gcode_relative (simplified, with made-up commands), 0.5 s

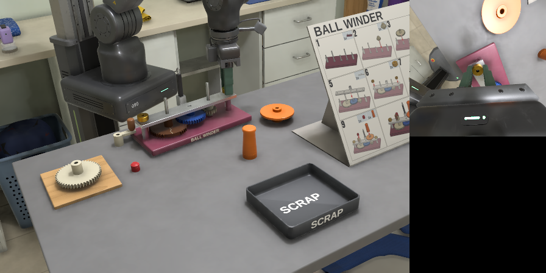R 508 -44 81, 0 0 -100, 77 -64 0, 24. Camera 1176 -895 543, -58 65 -48, 77 63 -7

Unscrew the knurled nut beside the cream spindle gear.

G91 G1 X0.0 Y0.0 Z0.0 A0.1 B0.0 C60.3 S0.1
